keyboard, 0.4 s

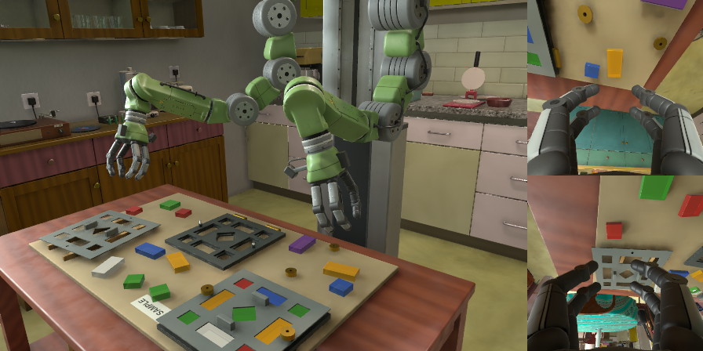R -411 341 1133, -19 91 -36, 88 0 -47, 46, tips 18 -31 147, 18 30 147, -18 30 147, -18 -30 147. L 150 343 769, 30 94 -17, 49 0 87, 45, tips 18 31 147, 18 -30 147, -18 -30 147, -18 30 147. Base. Camera 480, -1 30 95, 100 3 0

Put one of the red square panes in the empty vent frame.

R> f37 L> f37
